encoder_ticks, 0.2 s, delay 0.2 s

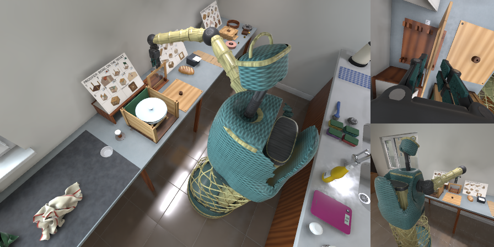R joints 110 35 45 61 -58 -71 -74, 950 -416 248, 0 0 -100, -100 4 0, 34. Torso joints 738. Base. Camera 65 565 1237, 28 -48 -83, -85 -52 2
3301,2443,2561,2737,1387,1235,1211,34,738,0,0,2048

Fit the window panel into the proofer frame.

3282,2440,2554,2741,1387,1261,1209,34,738,0,0,2048
